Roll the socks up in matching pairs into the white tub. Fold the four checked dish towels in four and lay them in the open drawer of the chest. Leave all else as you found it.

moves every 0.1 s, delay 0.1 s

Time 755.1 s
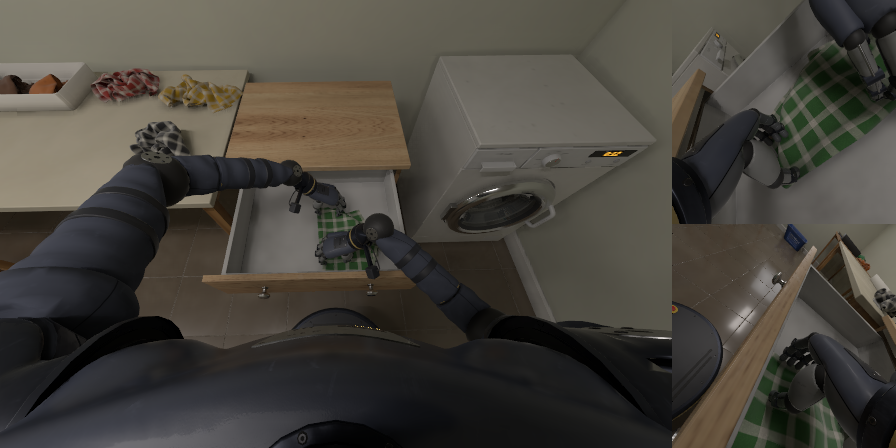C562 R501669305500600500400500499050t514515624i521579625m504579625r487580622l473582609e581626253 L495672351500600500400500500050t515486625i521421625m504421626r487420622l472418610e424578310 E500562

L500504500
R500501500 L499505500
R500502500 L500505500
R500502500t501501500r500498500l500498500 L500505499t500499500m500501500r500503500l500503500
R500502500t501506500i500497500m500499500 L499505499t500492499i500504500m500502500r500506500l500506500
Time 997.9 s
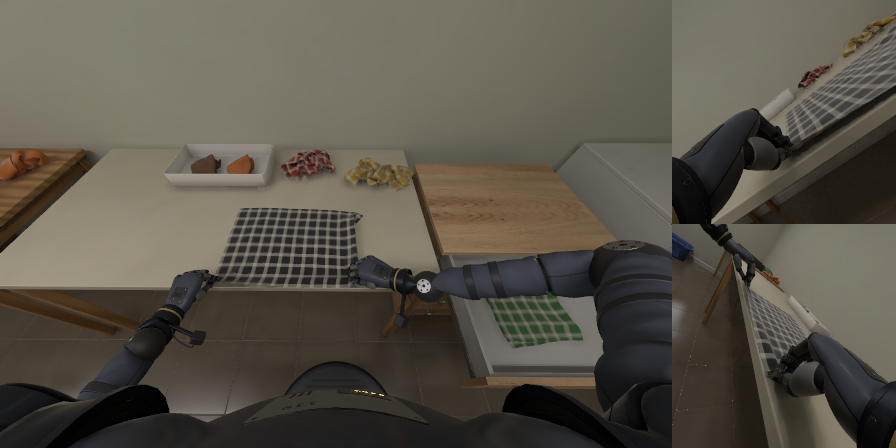C552 R516662319464591520421458544000t516548621i520559626m504555625r487552622l472554609e615580287 L407662319506582557490558419000t515453623i522447626m504456623r487453621l472451609e396608199 E500552

R501500495 L499500496
R501501495 L499500496
R501501495 L499501495
R501500496 L499501495
R501500497 L499500497
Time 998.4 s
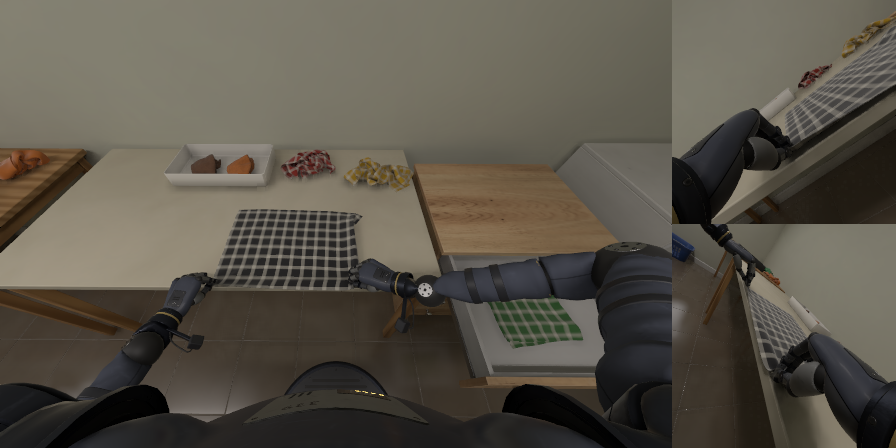C552 R517662317464591520421458544000t516548621i520559626m504555625r487552622l472554609e616580287 L407663316506582557490558419000t515453623i522447626m504456623r487453621l472451609e397607197 E500552

hold
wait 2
Rt504524485i500480491m501493496r500502500l500501500 Lt504470482i497522489m500506496r500498501l500498500
Rt501506496i501493496m500503499r500510501l499508501 Lt502489494i498508496m500494500r500491501l499492501
Rt499482502i501507499m500513500r500517501l500516501 Lt500512500i499492499m499481502r499485501l499481501
Rt499474504i501513500m500514501r500518500l500517500 Lt498521502i500487500m498478503r500483500l501485500
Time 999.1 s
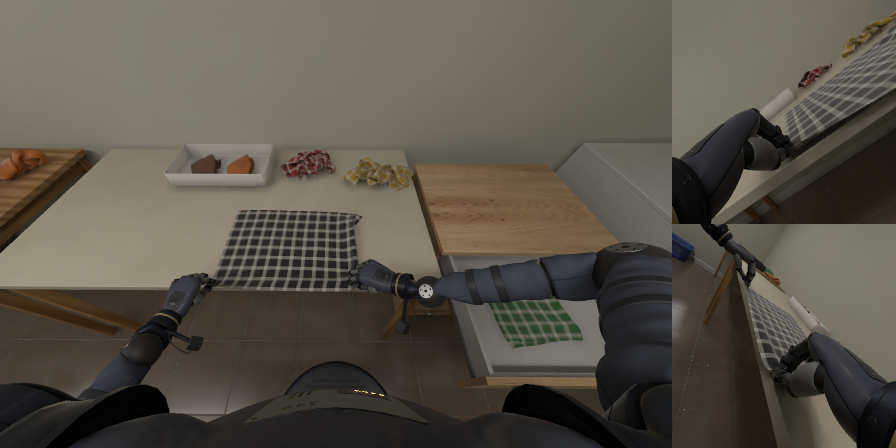C552 R517662316464591520421458544000t516547621i521560625m504558624r487557622l472558610e616580286 L407663316506582557490558419000t516453622i522445626m506454623r487448622l472447610e397607196 E500552

Rt499471504i500514501m500514501l501509499 Lt499525502i499486499m498479503r501489499l501488499
Rt500484502i500508501m500507501r500506499l501507499 Lt499516501i500491499m499488500r501493499l501494499
Rt500495500m500503500 Lt500505500i499497499m500497499
Rt500501500 Lt500499500i500501500m501501500
hold
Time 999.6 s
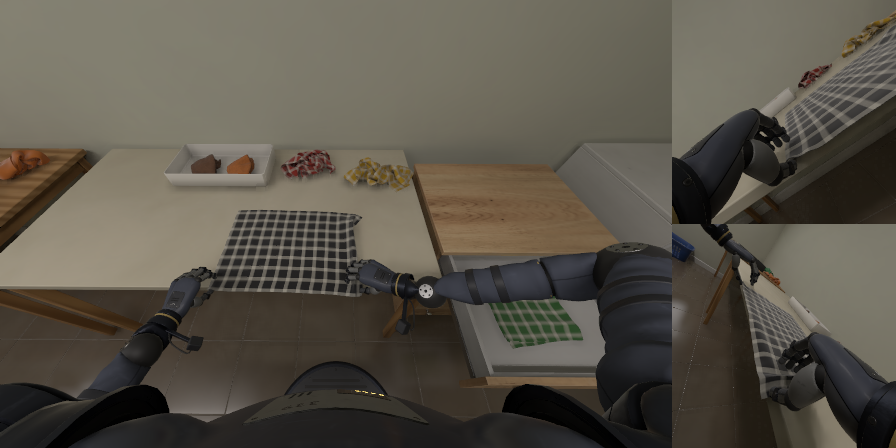C552 R517662316464591520421458544038t515520625i521573626m504572625r487573621l473574609e616580286 L407663316506582557490558419030t515476624i521431625m503431625r487433621l472431609e397607196 E500552

hold
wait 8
R504496498 L498498492
R507492497 L496495484
R507488497 L497492484
R505486497 L499489489
